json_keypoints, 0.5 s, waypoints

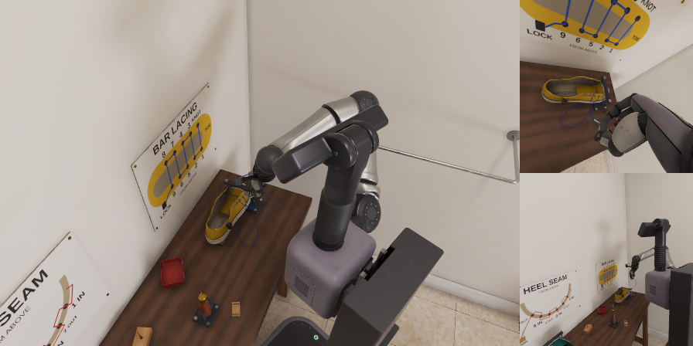R 343 -64 254, -18 19 -97, 84 -48 -25, 0, tips 15 33 91, 16 43 93, 6 38 53, -9 36 47. Base. Camera -161 426 1098, 48 -49 -73, -71 -71 0
{"arm": {"points": [364.4, -86.1, 369.6, 334.6, -58.7, 256.2, 351.4, -68.3, 251.2], "thumb": [14.6, 33.1, 91.3], "index": [15.8, 43.2, 92.6], "middle": [5.6, 37.7, 52.5], "ring": [-9.0, 36.0, 46.8]}, "base": [0.0, 0.0, 0.000]}

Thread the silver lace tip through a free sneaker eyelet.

{"arm": {"points": [384.9, -71.3, 274.6, 326.0, -62.7, 169.9, 344.2, -60.2, 161.8], "thumb": [16.7, 46.2, 83.2], "index": [18.8, 31.2, 83.5], "middle": [5.6, 37.8, 52.5], "ring": [-9.1, 36.1, 46.7]}, "base": [-0.2, -0.1, 0.000]}
